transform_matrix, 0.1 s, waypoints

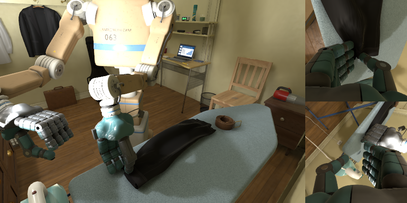R 653 -87 984, 12 81 -57, -23 59 78, 45, tips 0 -37 180, 43 33 183, 14 33 183, -14 33 183, -43 33 183. L 634 141 913, 23 23 -95, 67 66 32, 16, tips 0 23 181, 43 -18 183, 14 -18 183, -14 -18 183, -43 -18 183. Camera 1027 275 1359, -89 -9 -45, -11 99 1
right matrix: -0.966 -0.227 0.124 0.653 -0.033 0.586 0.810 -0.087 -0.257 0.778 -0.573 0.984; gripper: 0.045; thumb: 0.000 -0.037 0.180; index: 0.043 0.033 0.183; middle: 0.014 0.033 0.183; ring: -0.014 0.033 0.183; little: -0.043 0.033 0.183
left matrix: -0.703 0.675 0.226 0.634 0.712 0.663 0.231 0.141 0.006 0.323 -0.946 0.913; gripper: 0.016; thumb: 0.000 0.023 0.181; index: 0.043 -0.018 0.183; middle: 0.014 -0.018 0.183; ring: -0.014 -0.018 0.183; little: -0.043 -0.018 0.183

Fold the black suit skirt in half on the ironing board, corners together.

right matrix: -0.966 -0.227 0.125 0.653 -0.034 0.588 0.808 -0.087 -0.256 0.777 -0.575 0.984; gripper: 0.044; thumb: 0.000 -0.036 0.180; index: 0.043 0.032 0.184; middle: 0.014 0.034 0.184; ring: -0.014 0.034 0.184; little: -0.043 0.032 0.184
left matrix: -0.701 0.677 0.224 0.636 0.713 0.663 0.228 0.145 0.006 0.319 -0.948 0.910; gripper: 0.006; thumb: 0.000 0.017 0.180; index: 0.043 -0.013 0.183; middle: 0.014 -0.013 0.183; ring: -0.014 -0.013 0.183; little: -0.043 -0.013 0.183
